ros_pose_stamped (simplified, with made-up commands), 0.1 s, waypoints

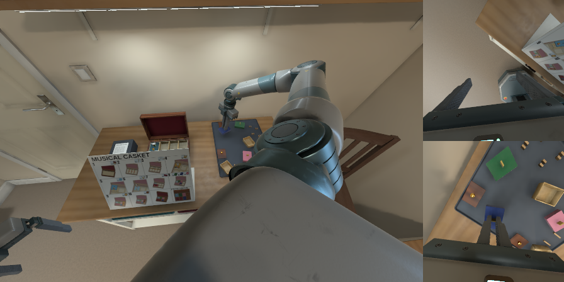R 454 -616 79, 3 9 -100, -96 27 -1, 13. L 529 288 190, 0 0 -100, 0 -100 0, 128. Base. Head -50 52. Camera 103 -61 769, 39 -47 -79, -77 -64 0
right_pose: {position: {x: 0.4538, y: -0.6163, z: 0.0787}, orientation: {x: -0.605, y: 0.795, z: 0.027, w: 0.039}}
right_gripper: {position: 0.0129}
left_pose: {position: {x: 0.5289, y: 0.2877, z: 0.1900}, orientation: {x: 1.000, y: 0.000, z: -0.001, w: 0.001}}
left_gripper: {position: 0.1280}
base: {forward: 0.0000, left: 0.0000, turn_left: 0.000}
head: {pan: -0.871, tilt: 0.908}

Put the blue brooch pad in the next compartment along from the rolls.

right_pose: {position: {x: 0.4722, y: -0.5194, z: 0.0901}, orientation: {x: -0.705, y: 0.708, z: 0.031, w: 0.030}}
right_gripper: {position: 0.0004}
left_pose: {position: {x: 0.5293, y: 0.2879, z: 0.1899}, orientation: {x: 1.000, y: 0.000, z: -0.001, w: 0.001}}
base: {forward: -0.0002, left: 0.0001, turn_left: 0.000}
head: {pan: -0.867, tilt: 0.907}
